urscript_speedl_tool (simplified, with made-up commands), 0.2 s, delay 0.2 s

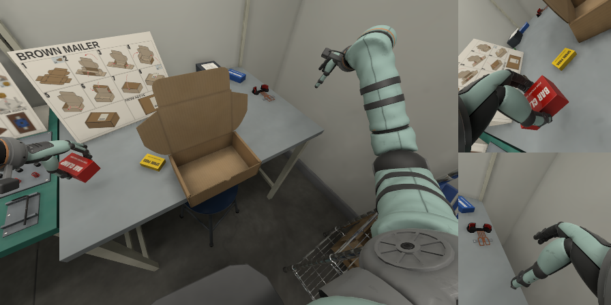R 344 258 581, -14 93 33, 38 -26 89, 79, tips 13 -6 104, 18 85 105, 3 85 105. L -374 394 248, 2 100 5, -35 5 -93, 44, tips 13 -11 105, 18 -67 105, 3 -68 105. Base. Head -22 40. Camera 1296, 6 77 63, 100 -8 0

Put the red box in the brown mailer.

right: speedl(in_tool([0.000, 0.000, 0.000, 0.00, 0.00, 0.00]), a=5)
right: rq_move(6)
right: set_thumb([0.000, 0.000, 0.000])
right: set_index([0.000, 0.000, 0.000])
right: set_middle([0.000, 0.000, 0.000])
left: speedl(in_tool([0.000, -0.001, -0.009, 0.00, 0.00, 0.00]), a=5)
left: rq_move(161)
left: set_thumb([0.000, 0.000, 0.000])
left: set_index([0.000, 0.000, 0.000])
left: set_middle([0.000, 0.000, 0.000])
set_base([0.000, 0.000, 0.00])
set_head([0.00, 0.00])
